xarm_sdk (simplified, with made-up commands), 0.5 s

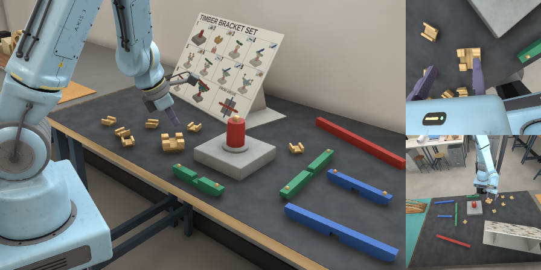R 438 118 912, 43 -7 -90, -23 -97 -3, 72. Base. Camera 14 -752 1352, 45 77 -45, 86 -50 0
arm.set_servo_cartesian([438.0, 118.2, 912.4, -178.1, -25.8, -14.2])
arm.set_gripper_position(850)
base.move(0.0, 0.0, 0.0)

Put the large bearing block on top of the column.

arm.set_servo_cartesian([424.4, 114.3, 896.7, -179.3, -22.1, -20.8])
base.move(-0.1, 0.2, 0.0)
